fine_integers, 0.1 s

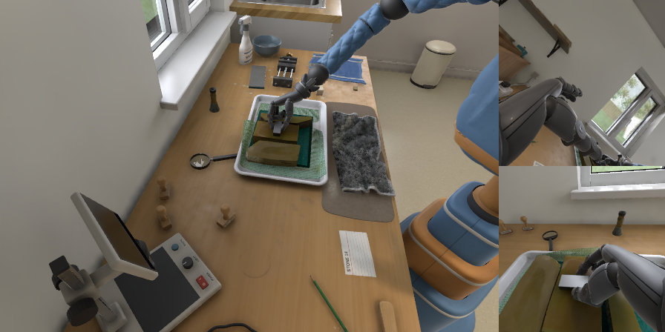R 305 -619 60, 46 39 -80, 54 -84 -10, 9, tips 17 28 124, 25 64 125, 6 44 70, -13 40 63. L 403 103 305, -30 -95 9, -92 26 -28, 96, tips 17 13 122, 29 -106 124, 6 -107 125, -18 -107 121. Camera 878 -19 705, -42 -55 -72, -81 58 2
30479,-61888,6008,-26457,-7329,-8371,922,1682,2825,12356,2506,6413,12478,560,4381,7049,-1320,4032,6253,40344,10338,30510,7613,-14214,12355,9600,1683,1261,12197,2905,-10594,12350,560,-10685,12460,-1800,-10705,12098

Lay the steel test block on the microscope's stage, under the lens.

30460,-61947,5943,-26483,-7347,-8343,0,1842,4625,11823,2328,4758,11918,560,4381,6701,-1321,4032,5899,40333,10324,30501,7606,-14217,12364,9600,1683,1261,12197,2905,-10594,12350,560,-10685,12460,-1800,-10705,12098
